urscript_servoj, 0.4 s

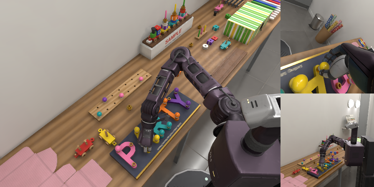R joints 98 67 -120 130 95 -36 -27, 352 -134 75, 0 0 -100, 17 99 0, 18, tips 12 22 105, 20 52 105, 5 53 105, -9 36 47, -18 35 43. Torso joints 646. Base. Camera 370 271 994, 3 -61 -79, -100 -4 -1
servoj([1.7150, 1.1717, -2.0879, 2.2621, 1.6557, -0.6369, -0.4744])
rq_move(198)
set_thumb([0.012, 0.022, 0.105])
set_index([0.020, 0.052, 0.105])
set_middle([0.005, 0.053, 0.105])
set_ring([-0.009, 0.036, 0.047])
set_little([-0.018, 0.035, 0.043])
set_torso([0.646])
set_base([0.000, 0.000, 0.0000])

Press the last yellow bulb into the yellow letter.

servoj([1.7062, 1.1680, -2.0876, 2.2579, 1.6488, -0.6321, -0.4735])
rq_move(246)
set_thumb([0.014, 0.037, 0.100])
set_index([0.019, 0.045, 0.103])
set_middle([0.005, 0.045, 0.102])
set_ring([-0.009, 0.036, 0.046])
set_little([-0.018, 0.034, 0.044])
set_base([0.000, 0.000, -0.0002])
